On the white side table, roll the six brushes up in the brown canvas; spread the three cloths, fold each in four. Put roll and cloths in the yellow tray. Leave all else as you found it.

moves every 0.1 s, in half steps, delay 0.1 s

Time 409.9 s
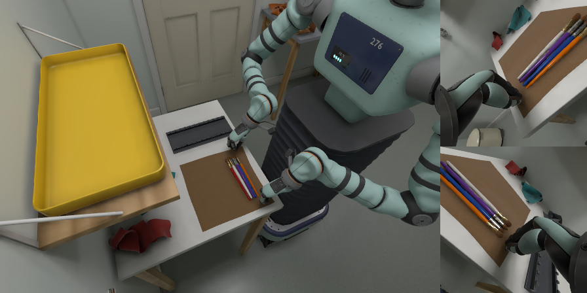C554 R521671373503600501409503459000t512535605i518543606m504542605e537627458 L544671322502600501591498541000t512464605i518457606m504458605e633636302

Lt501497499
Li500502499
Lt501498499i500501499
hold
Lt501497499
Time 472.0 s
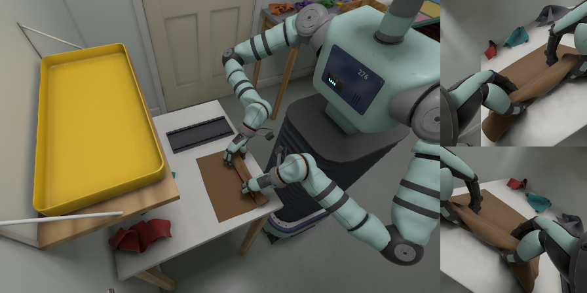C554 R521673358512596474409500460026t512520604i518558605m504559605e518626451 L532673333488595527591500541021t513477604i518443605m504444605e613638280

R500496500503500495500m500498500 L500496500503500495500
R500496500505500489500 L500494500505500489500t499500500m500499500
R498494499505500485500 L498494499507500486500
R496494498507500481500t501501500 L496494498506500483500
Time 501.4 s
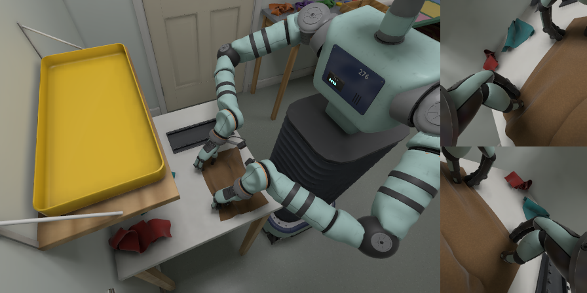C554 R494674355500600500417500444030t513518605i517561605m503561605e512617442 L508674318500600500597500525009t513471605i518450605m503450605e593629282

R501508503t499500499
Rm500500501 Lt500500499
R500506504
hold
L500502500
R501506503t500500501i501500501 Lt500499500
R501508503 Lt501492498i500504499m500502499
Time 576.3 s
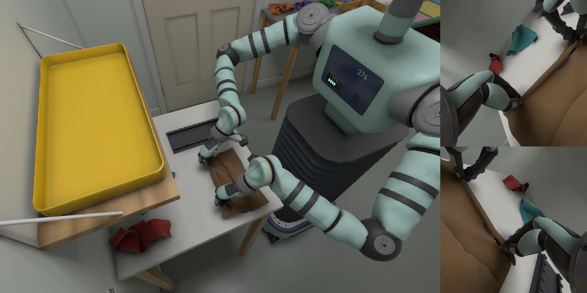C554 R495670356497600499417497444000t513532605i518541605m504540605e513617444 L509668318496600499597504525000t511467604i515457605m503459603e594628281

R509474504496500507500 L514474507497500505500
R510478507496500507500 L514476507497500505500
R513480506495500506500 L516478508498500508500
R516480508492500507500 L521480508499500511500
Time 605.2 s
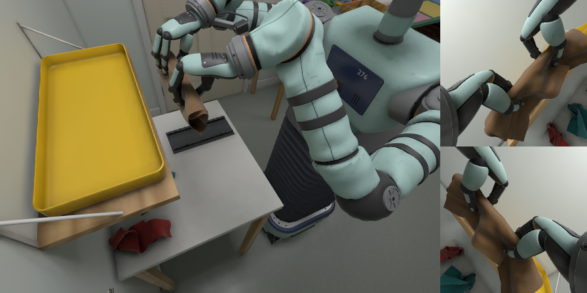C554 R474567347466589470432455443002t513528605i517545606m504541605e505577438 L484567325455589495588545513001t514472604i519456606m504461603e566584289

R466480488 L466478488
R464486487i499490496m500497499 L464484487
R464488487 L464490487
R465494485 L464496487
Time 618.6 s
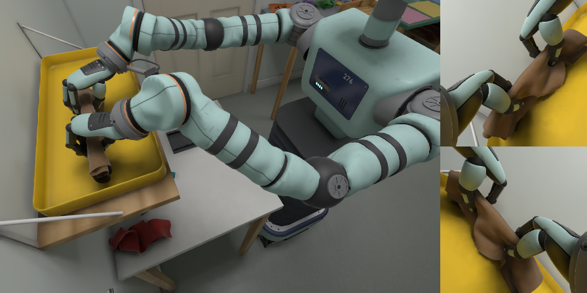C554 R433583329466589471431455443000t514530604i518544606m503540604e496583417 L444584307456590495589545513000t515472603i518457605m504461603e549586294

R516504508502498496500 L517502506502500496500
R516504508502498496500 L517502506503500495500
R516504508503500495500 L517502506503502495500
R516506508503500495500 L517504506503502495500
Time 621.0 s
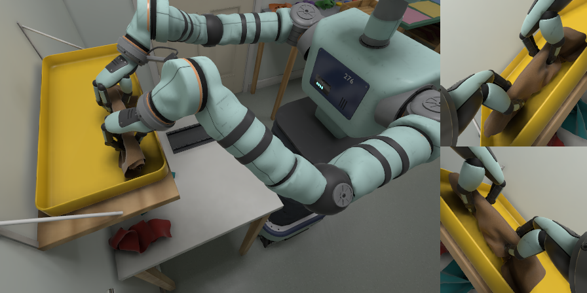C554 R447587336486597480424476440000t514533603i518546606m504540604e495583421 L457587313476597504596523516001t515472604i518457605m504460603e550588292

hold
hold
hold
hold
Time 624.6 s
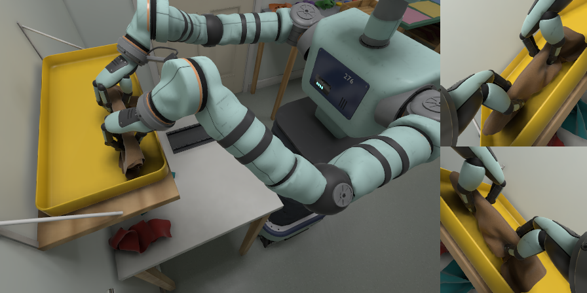C554 R447587336486597480424476440000t515533603i518546606m504540604e495583421 L457587313476597504596523516000t514472604i518458605m504460604e550588291

hold
hold
hold
hold
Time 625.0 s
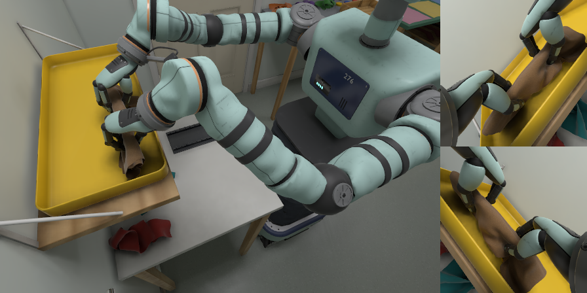C554 R447587336486597480424476440000t515533603i518546606m504540604e495583421 L457587313476597504596523516000t514472604i518458605m504460604e550588292

hold
hold
hold
hold
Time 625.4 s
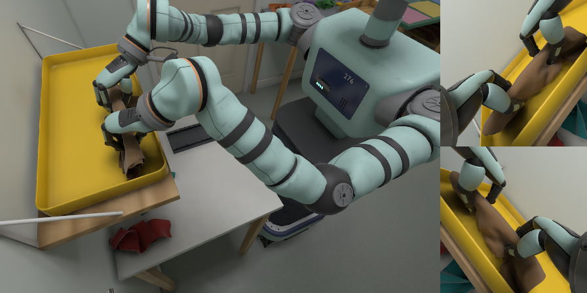C554 R447587336486597480424476440000t515533603i518546606m504540604e495583421 L457587313476597504596523516000t515472603i518458605m504460604e550588292

hold
hold
hold
hold
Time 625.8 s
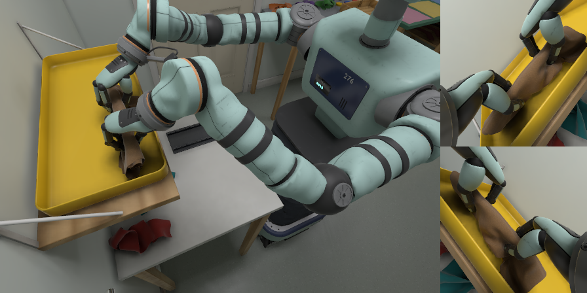C554 R447587336486597480424476440000t515532603i518545606m504540604e495583421 L457587313476597504596523516000t515472603i518458605m504460604e550588292

hold
hold
hold
hold
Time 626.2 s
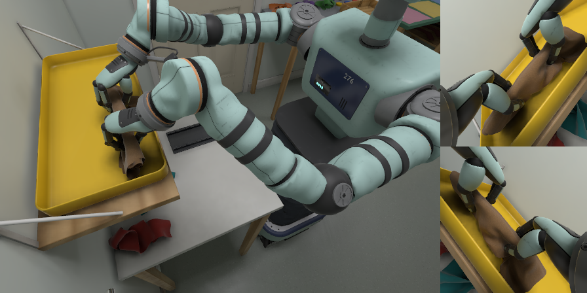C554 R447587336486597480424476440000t515532603i518546606m504540604e495583421 L457587313476597504596523516000t514472603i518458605m504460604e550588292

hold
hold
hold
hold
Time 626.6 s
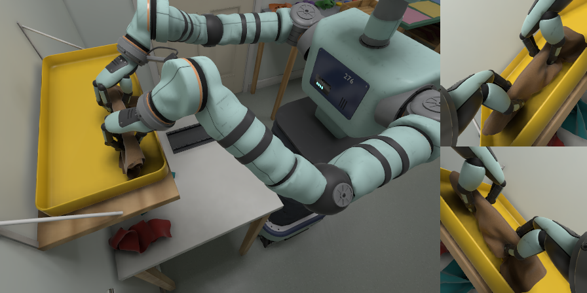C554 R447587336486597480424476440000t515532603i518545606m504540604e495583421 L457587313476597504596523516000t514472603i518458605m504460604e550588292

hold
hold
hold
hold
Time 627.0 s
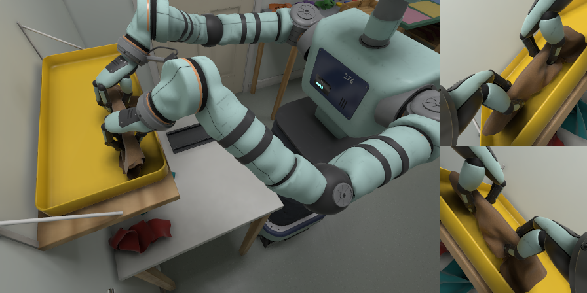C554 R447587336486597480424476440000t515532603i518545606m504540604e495583421 L457587313476597504596523516000t514472603i518458605m504460604e550588292

hold
hold
hold
hold
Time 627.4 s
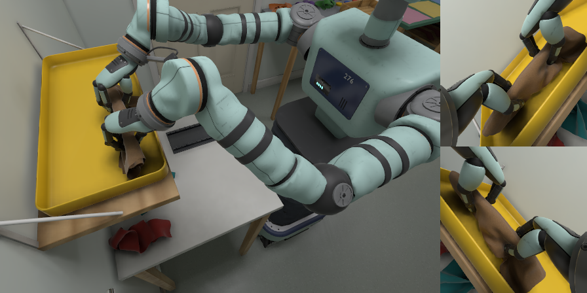C554 R447587336486597480424476440000t515532603i518545606m504540604e495583421 L457587313476597504596523516000t514472603i518458605m504460604e550588292

hold
hold
hold
hold
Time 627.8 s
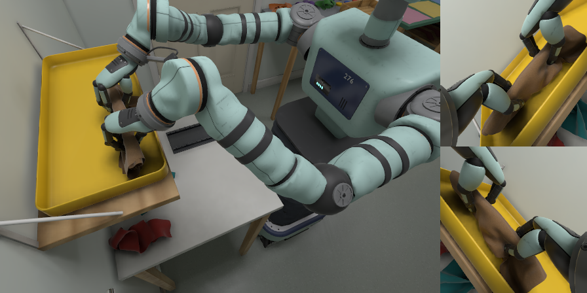C554 R447587336486597480424476440000t515532603i518545606m504540604e495583421 L457587313476597504596523516000t514472603i518458605m504460604e550588292

hold
hold
hold
hold
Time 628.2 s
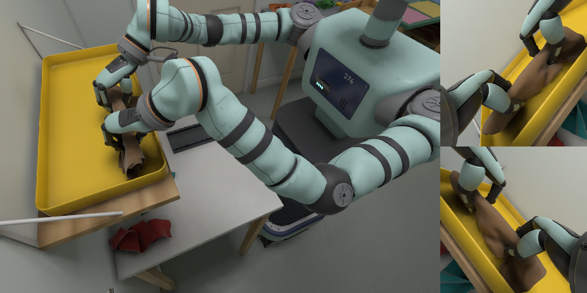C554 R447587336486597480424476440000t515532603i518545606m504540604e495583421 L457587313476597504596523516000t515472603i518458605m504460604e550588292

hold
hold
hold
hold
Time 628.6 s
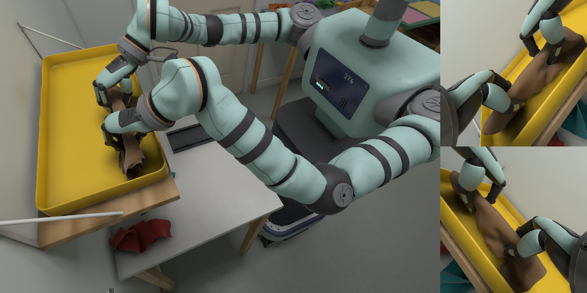C554 R447587336486597480424476440000t515532603i518545606m504540604e495583421 L457587313476597504596523516000t514472603i518458605m504460604e550588292

hold
hold
hold
Rt499508498
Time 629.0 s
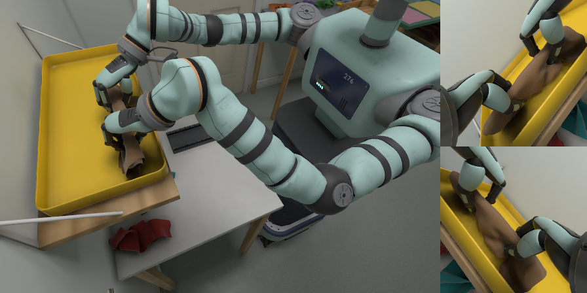C554 R447587336486597480424476440000t515532603i518545606m504540604e495583421 L457587313476597504596523516000t514472603i518458605m504460604e550588292

hold
hold
hold
hold
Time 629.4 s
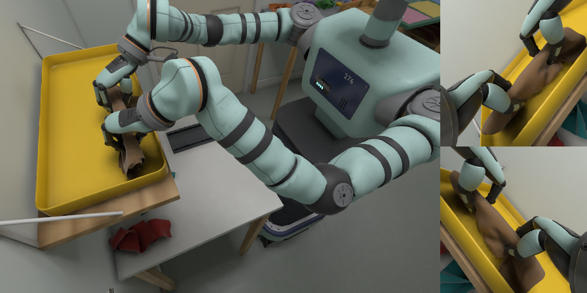C554 R447587336486597480424476440000t514532603i518545606m504540604e495583421 L457587313476597504596523516000t514472603i518458605m504460604e550588291

hold
hold
hold
hold
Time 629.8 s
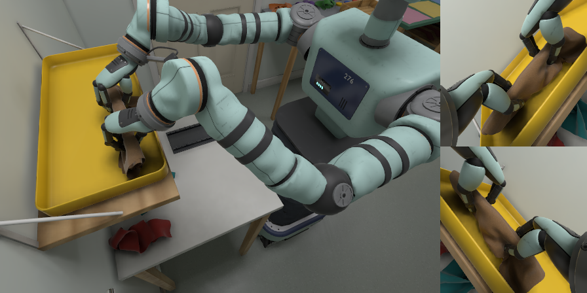C554 R447587336486597480424476440000t514532603i518545606m504540604e495583421 L457587313476597504596523516000t514472603i518458605m504460604e550588291

hold
hold
hold
hold
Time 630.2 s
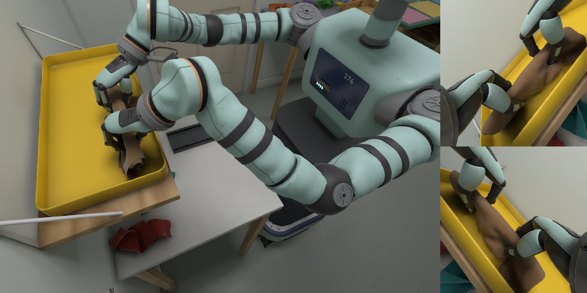C554 R447587336486597480424476440000t515532603i518545606m504540604e495583421 L457587313476597504596523516000t514472603i518458605m504460604e550588291

hold
hold
hold
hold
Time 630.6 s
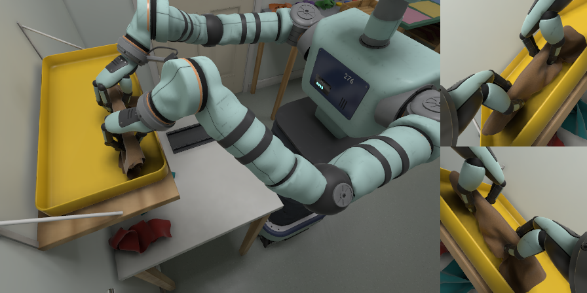C554 R447587336486597480424476440000t514532603i518545606m504540604e495583421 L457587313476597504596523516000t514472603i518458605m504460604e550588291

hold
hold
hold
hold
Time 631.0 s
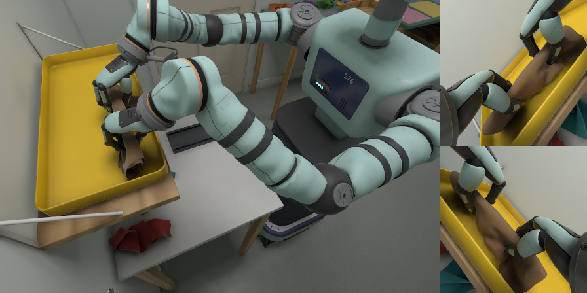C554 R447587336486597480424476440000t514532603i518545606m504540604e495583421 L457587313476597504596523516000t514472603i518458605m504460604e550588291

hold
hold
hold
hold
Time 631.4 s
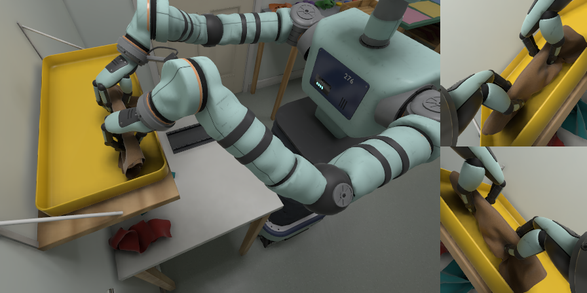C554 R447587336486597480424476440000t514532603i518545606m504540604e495583421 L457587313476597504596523516000t514472603i518458605m504460604e550588292

hold
hold
hold
hold
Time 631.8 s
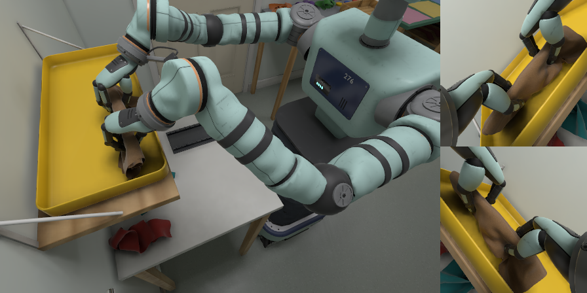C554 R447587336486597480424476440000t514532603i518545606m504540604e495583421 L457587313476597504596523516000t514472603i518458605m504460604e550588291

hold
hold
hold
hold
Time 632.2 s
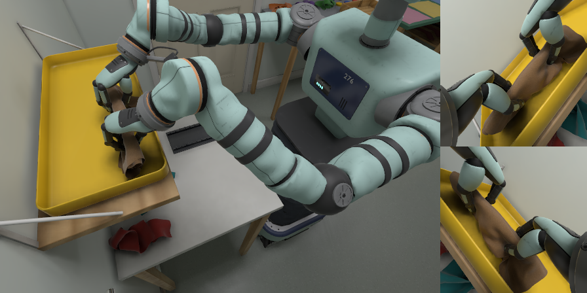C554 R447587336486597480424476440000t515532603i518545606m504540604e495583421 L457587313476597504596523516000t514472603i518458605m504460604e550588292

hold
hold
hold
hold
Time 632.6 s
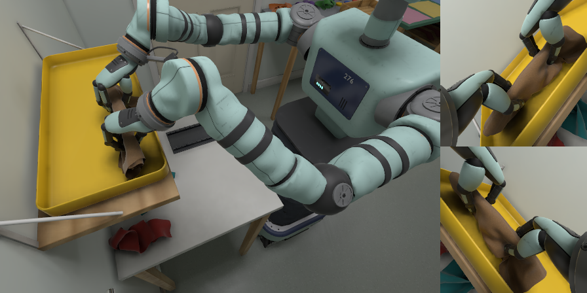C554 R447587336486597480424476440000t515532603i518545606m504540604e495583421 L457587313476597504596523516000t514472603i518458605m504460604e550588292

R501498498 L503492499499500502500
R499490497499498502500 L501486498498500504500
R499482497497498505500 L498480499497500505500
R498476499496500507500 L500474500496502507500
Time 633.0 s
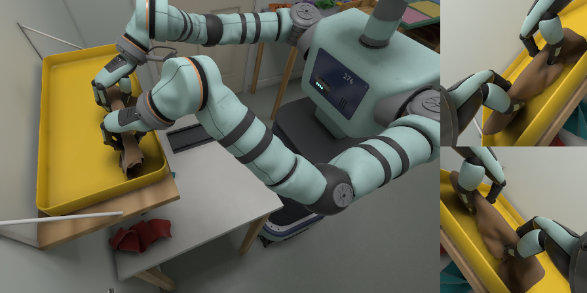C554 R446586335486597479424476440000t514532603i518545606m504540604e495582420 L457586313475597504596525516000t514472603i518458605m504460604e550587291

R498472499496500509500 L500470500496502509500
R499472497495498511500 L498470499495500511500
R497476496495498511500 L496474496495500511500
R495480497494500513500 L493480496496500513500
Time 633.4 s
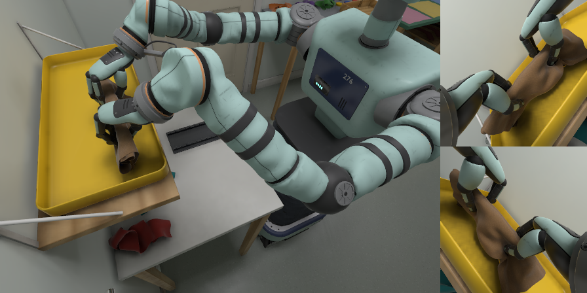C554 R445581335480595476426469440000t514531604i518545606m504540604e495581420 L456581312468595500594531515000t514472603i518458605m504460604e550585291

R493482496493500514500 L493484496495500515500
R489484495493500514500 L491484496493500514500
R487486494493500519500 L487484494491500518500
R486488493491500522500 L484486492492500521500
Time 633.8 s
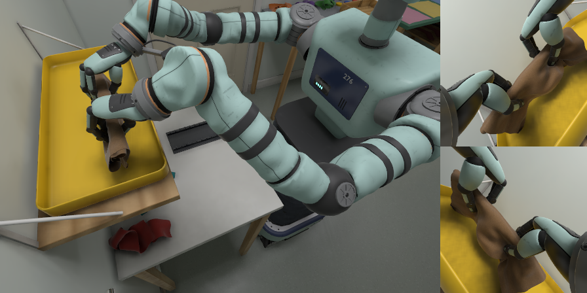C554 R442577333470591472430459442000t514531604i518545605m504540604e495581421 L453577311459591496590541514000t514471603i518458605m504460604e550586291

R482488491489500521500t499508497i499492497 L482488491491502522500
R480488490489500521500t499509497i499491497 L480490490488502523500
R480492490491498522500 L480492490491500522500
R480494490491498522500t499508498 L480492490492500521500
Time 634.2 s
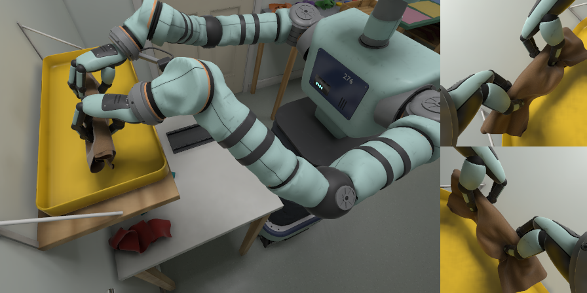C554 R437575331456583465437444446000t514531604i517544605m504540604e495584421 L448575308445583490582556510000t514471603i518458605m504460604e551588290

R479494492490500520500t499509497 L482492491491500518500
R481494493492500516500 L482496491492500516500
R482498491494500513500 L482500491495500515500
R482504491495500511500 L484502492496500512500
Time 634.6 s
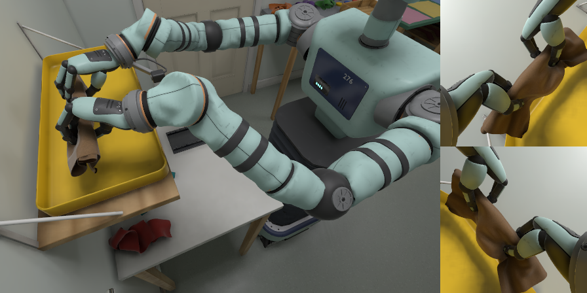C554 R431574329445573460446432449000t514531604i517545606m504540604e495587420 L442574306434573485574567506000t514471603i518458605m504460604e551590290

R484508492496500509500 L484506492496500509500
R486508493497500510500 L486510493496500509500
R489510495498500508500 L489510495
R495512497e501502494 L493510496498502504500
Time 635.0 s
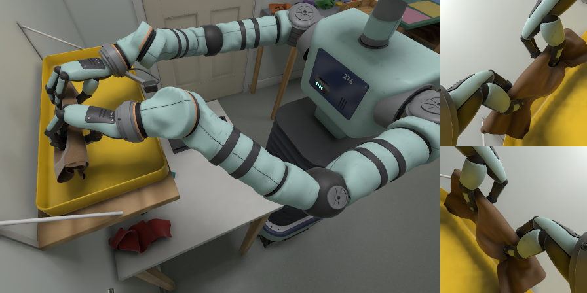C554 R427576326440568458451427452000t514531604i517545606m504540604e496589418 L438575304428568482568573504000t514471603i518458605m504460604e550591292

R500512500e501500498 L500510500499502502500
R505510503501500498500 L506512501501500498500
R507510504502500496500 L508510502502500496500
R505508503502498496500 L506508501503500495500
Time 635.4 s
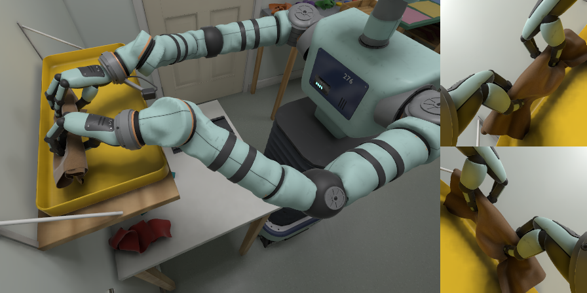C554 R426579326439567458452427452000t514531604i517545606m504540604e496590418 L436579303428567483568574503000t514471603i518458605m504460604e550593292

R505504503 L506504501
R504500502
hold
hold
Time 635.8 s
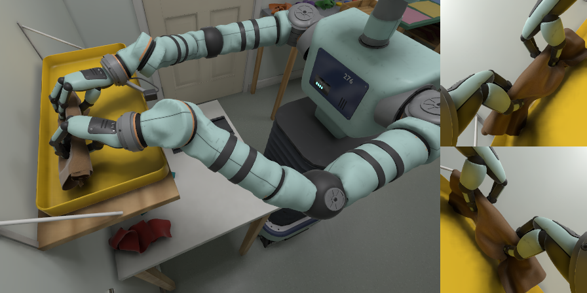C554 R426581326441569458451428451000t514531604i517545606m504540604e496591419 L437580304429569483569572504000t514471603i518458605m504460604e551594292

hold
hold
R505496503
L506494501
